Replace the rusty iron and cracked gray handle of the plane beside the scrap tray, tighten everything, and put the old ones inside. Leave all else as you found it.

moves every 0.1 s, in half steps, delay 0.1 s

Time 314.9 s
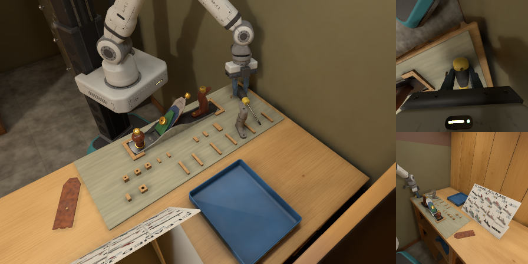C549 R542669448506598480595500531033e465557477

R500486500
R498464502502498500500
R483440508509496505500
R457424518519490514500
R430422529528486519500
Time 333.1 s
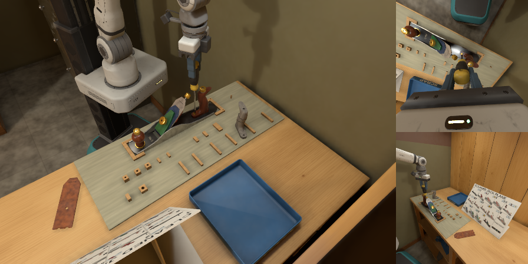C549 R497622417501600500539499592031e429545477

R492502503
R492502503
R492502503
hold
R500504500500508504500
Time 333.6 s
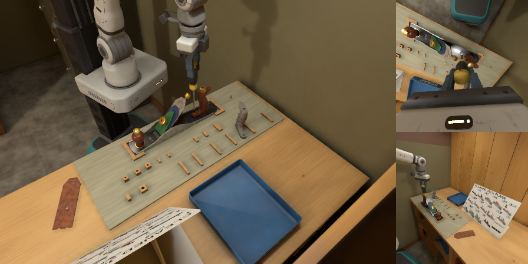C549 R496622417502600500539500592031e428545478

R506504497502514504500
R506504497
R504504498500504502500
hold
hold
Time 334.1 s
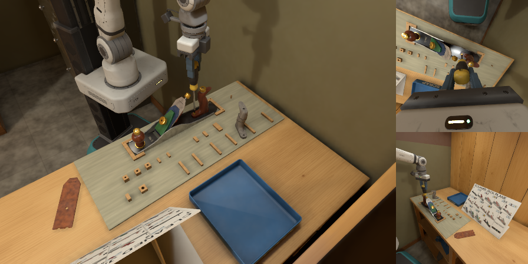C549 R497622417500600500544500590031e429545477

R500500500500492500500
R500494500500486500500
R502490500
R506488497500496500500
R506494497
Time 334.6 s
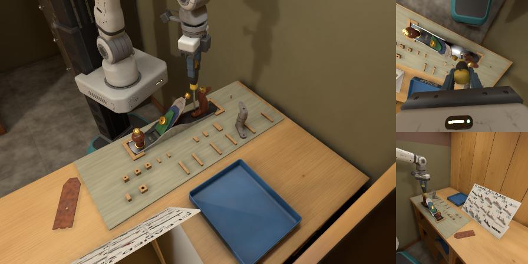C549 R497621417500600500539500592031e429545477

hold
hold
R500498500
hold
R498504500
R494510503
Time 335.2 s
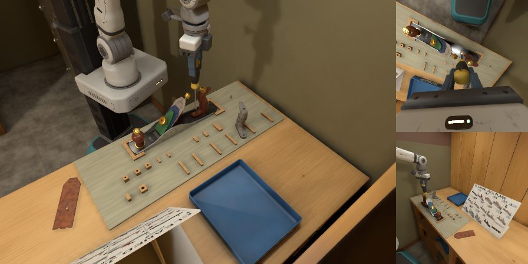C549 R498621416500600500539500592031e430545477

R494510503
R496506502
hold
R498502500
R496502500
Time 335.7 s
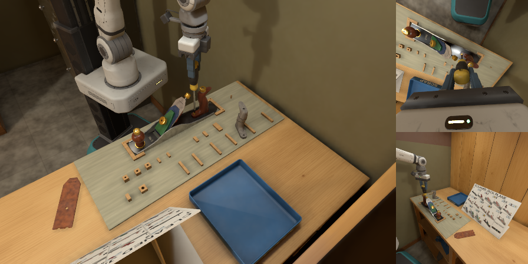C549 R497622417500600500539500592031e429545477

R494502503
R492502503
R492502503
R492502503
R494502503500502502500
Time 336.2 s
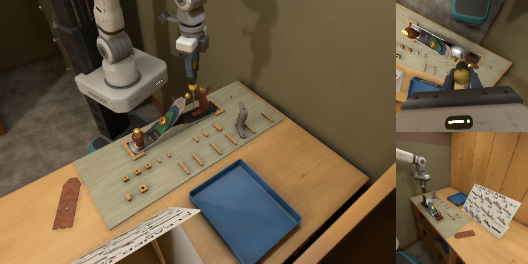C549 R496622417501600500539500592031e428545478

R500504500500508502500
R508504497500514504500
hold
R506504497500504502500
hold
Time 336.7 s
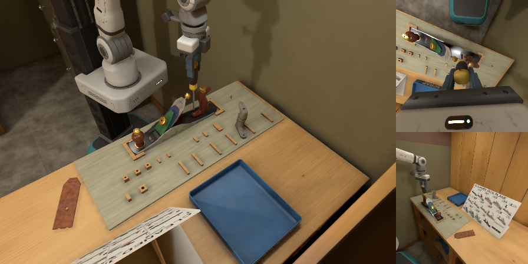C549 R496622417499600500545500590031e429545477

hold
R502500498500492498500
R502494498500486498500
R506490497
R508488497500496500500
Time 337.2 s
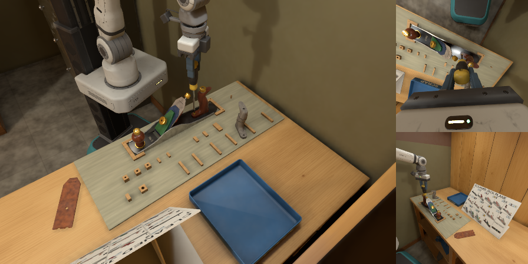C549 R497622417500600501539500592031e429545477

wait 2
R500498500
hold
R500500500
R498504500
R494508503
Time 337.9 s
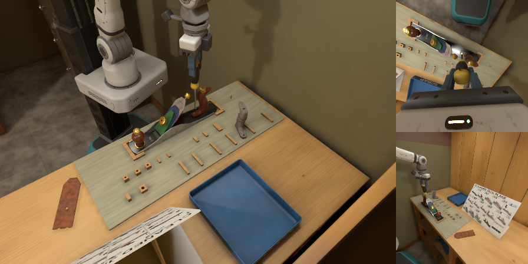C549 R498621416500600501539500592031e430545476

R496510502
R498508502
R498504500
R496502500
R494502503
